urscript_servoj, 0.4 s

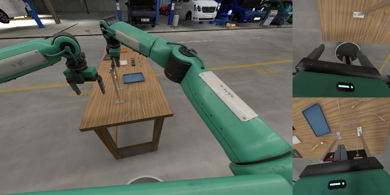R joints 102 -12 -82 38 -94 92 -42, 738 139 256, 21 6 -98, -98 -4 -21, 0. L joints 106 52 -89 112 -76 99 -119, 519 245 224, 0 0 -100, 0 -100 0, 110. Torso joints 591. Camera 138 -3 536, 72 -4 -69, -6 -100 0
servoj([1.7794, -0.2154, -1.4383, 0.6610, -1.6413, 1.6006, -0.7384]) # right
rq_move(254) # right
servoj([1.8454, 0.9105, -1.5460, 1.9577, -1.3239, 1.7293, -2.0714]) # left
rq_move(0) # left
set_torso([0.591])

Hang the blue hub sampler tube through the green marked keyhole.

servoj([1.7843, -0.2485, -1.4385, 0.6166, -1.6408, 1.5990, -0.7501]) # right
rq_move(255) # right
